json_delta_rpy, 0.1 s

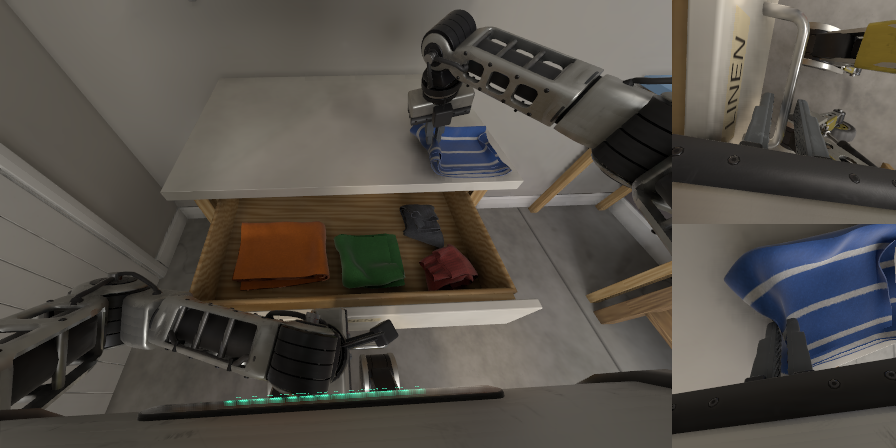R 588 -254 853, 19 -26 -95, -7 -96 25, 8. L 183 -23 706, 17 -24 -95, -98 0 -18, 22. Base. Head -3 54. Camera 113 -4 1188, 58 -3 -81, -5 -100 0

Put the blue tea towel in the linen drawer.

{"right": {"position": {"x": -0.3, "y": -4.9, "z": 8.5}, "rotation": {"roll": 0.6, "pitch": -0.1, "yaw": 0.5}, "grip": 0.06}}
